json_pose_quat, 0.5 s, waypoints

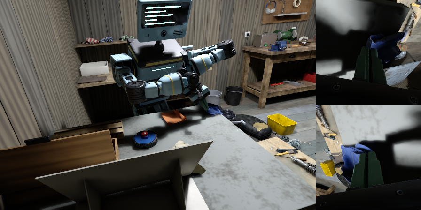R 478 114 64, 15 42 -89, -16 -88 -44, 3. L 370 138 61, 31 37 -88, 17 88 44, 2. Base. Camera 1261 -553 558, -83 38 -42, 44 89 -7
{"right": {"position": [0.478, 0.114, 0.064], "rotation": [0.222, -0.969, 0.096, -0.055], "gripper": 0.003}, "left": {"position": [0.370, 0.138, 0.061], "rotation": [0.133, 0.120, 0.961, 0.210], "gripper": 0.002}, "base": [0.000, 0.000, 0.000]}

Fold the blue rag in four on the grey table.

{"right": {"position": [0.474, 0.071, 0.040], "rotation": [0.246, -0.963, 0.097, -0.059], "gripper": 0.001}, "left": {"position": [0.362, 0.096, 0.037], "rotation": [0.132, 0.122, 0.956, 0.233], "gripper": 0.001}}
